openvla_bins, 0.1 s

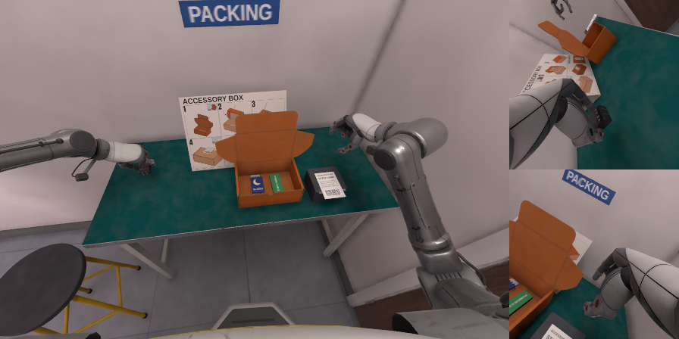R 265 -93 648, -25 35 90, -25 -92 29, 32, tips 13 18 134, 16 84 136, 7 47 80, -11 43 71. L -410 -9 746, -7 33 94, -97 20 -14, 20, tips 14 -25 134, 16 -76 135, 7 -47 72, -11 -44 65. Base. Head -3 50. Camera 675, 0 -64 -77

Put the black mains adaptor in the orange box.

128 128 128 128 128 128 78 128 128 128 128 128 128 128 128 128 128 128 128 145 128 121 128 129 129 13 128 128 128 128 128 128 128 128 128 128 128 128 128 128 128 128 128
